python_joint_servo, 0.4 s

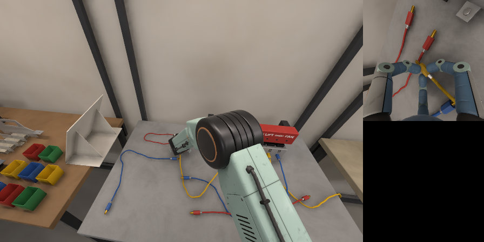R joints -32 49 92 -97 18 -64, 609 308 883, 62 7 -78, -77 -8 -63, 14, tips 0 -14 131, 15 7 131, -14 7 131. Torso joints 305. Base. Camera 53 222 1565, 75 11 -66, 14 -99 0
arm.servo_j([-0.552, 0.855, 1.603, -1.698, 0.314, -1.115])
arm.gripper.move(0.014)
arm.move_thumb(0.000, -0.014, 0.131)
arm.move_index(0.015, 0.007, 0.131)
arm.move_middle(-0.014, 0.007, 0.131)
torso.move(0.305)
base.move(0.000, 0.000, 0.000)

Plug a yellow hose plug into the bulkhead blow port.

arm.servo_j([-0.553, 0.837, 1.608, -1.653, 0.313, -1.160])
arm.gripper.move(0.001)
arm.move_thumb(0.000, -0.010, 0.129)
arm.move_index(0.005, 0.003, 0.126)
arm.move_middle(-0.005, 0.002, 0.126)
